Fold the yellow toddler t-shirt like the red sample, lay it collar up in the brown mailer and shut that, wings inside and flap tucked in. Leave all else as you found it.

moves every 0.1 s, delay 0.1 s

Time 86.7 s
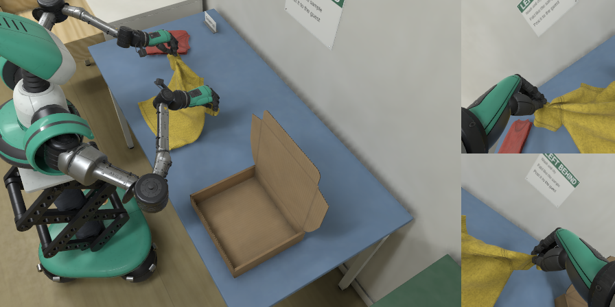C552 R492749503540589522578454543000t514541625i523553626m503552626r488547622l472549609e450730396 L453747578540589522422546457000t514455624i526453624m503447627r487453622l473451609e337706595

R521523512 L521524512
R521525512 L521524512e518507498
R520524511 L521525512e519504497
R520525511 L521525512e521507496
R520525511 L520525512
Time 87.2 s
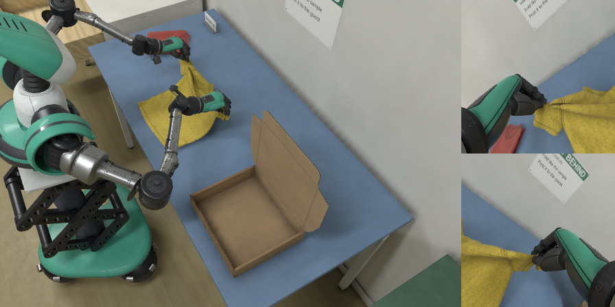C552 R504763509541588523577453543000t514541625i523553626m503552626r488547622l472549609e451737403 L465761585541588523423547458000t514455624i526453624m503447627r487453622l473451609e348711593

R520525511e502507514 L520525512
R519525511 L520526512
R519525510 L519527512
R517526510 L519527511500499500500
R516525510500500501500 L518526510499499501500
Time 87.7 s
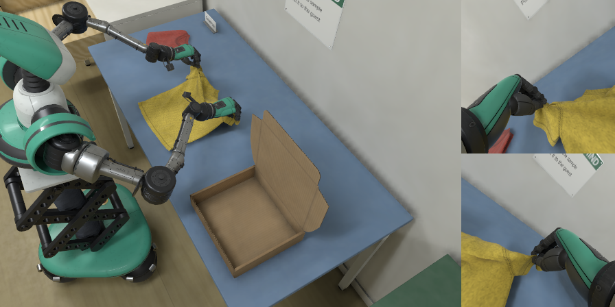C552 R514776515541588523577453543000t514541625i523553626m503552626r488547622l472549609e452741411 L475775591541588523423547457000t514455624i526453624m503447627r487453622l473451609e358717590

R515523508499500502500 L516525509499500502500e519509492
R513520506499500503500 L513522508499500502500e516507492
R509515504499500502500 L509516506499500502500e512506494
R505509503499500502500 L506511504e508504495
R502505501 L502507502499500501500
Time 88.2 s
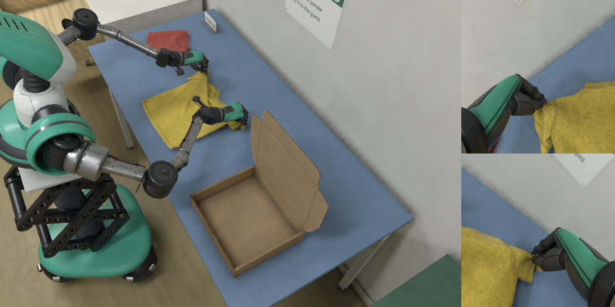C552 R520786517537590521579457544000t514541625i523553626m503552626r488547622l472549609e452744417 L481785594537590521421543456000t514455624i526453624m503447627r487453622l473451609e365721587

R501500501
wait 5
L500499500
hold
hold
R500495499501500499500 L499495500501500499500
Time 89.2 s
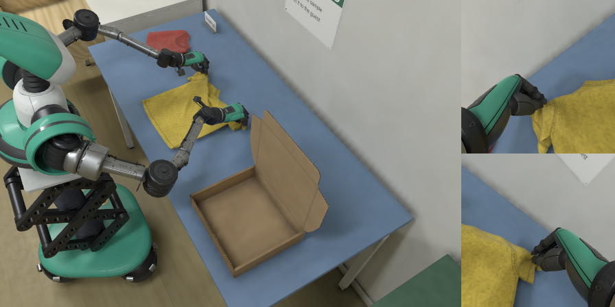C552 R520786518537591521579458544000t514541625i523553626m503552626r488547622l472549609e452744418 L481786594537591520421543456000t514455624i526453624m503447627r487453622l473451609e365721587

R499489498501500497500 L498489500502500497500
R498483497502501496500 L497483500502500496500
R497479496503500495500 L496480500503500495500
R497476495503500494500e501494489 L495476500503500495500
R498475495503500494500e501493489 L495475500503500494500
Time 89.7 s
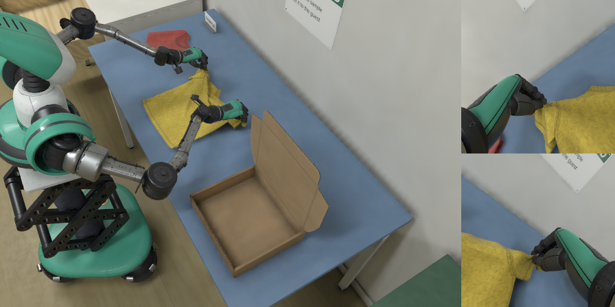C552 R520779516542587524576451542000t514541625i523553626m503552626r488547622l472549609e452743415 L480778595543587524424549458000t514455624i526453624m503447627r487453622l473451609e362720588

R498476496503500495500e501494491 L496477500503500494500
R498479496503500495500 L496480501503500495500
R499483497502501496500 L497484500502500497500
R499488498501501497500 L498488500502500498500
R499493499501500499500 L499494500
